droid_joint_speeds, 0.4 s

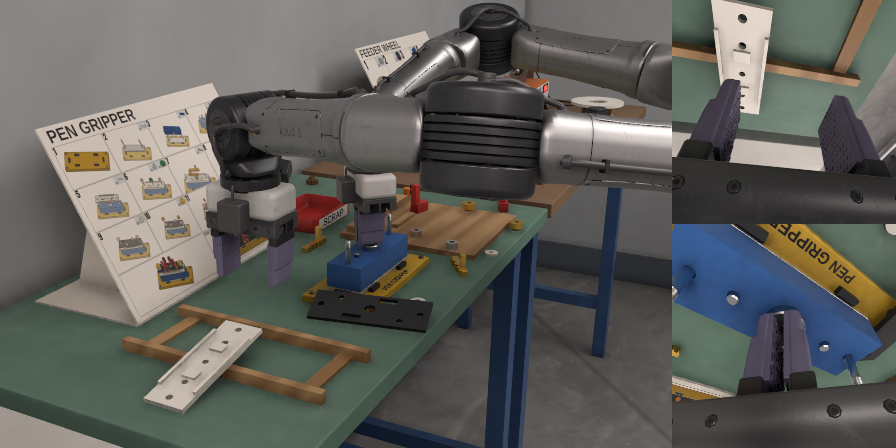R joints 100 28 -112 95 98 -73 37, 545 -117 79, 0 0 -100, -45 89 0, 5. L joints 100 27 -106 71 102 -83 114, 643 188 138, 0 0 -100, -95 31 1, 62. Torso joints 286. Base. Camera 379 1118 518, 16 -93 -32, -99 -17 0

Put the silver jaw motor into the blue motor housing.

[-0.03, -0.01, -0.01, -0.01, -0.03, 0.02, 0.01, 0.79, 0.00, 0.00, 0.00, 0.00, 0.00, 0.00, 0.00, 0.34, 0.000, 0.000, 0.000, 0.000]
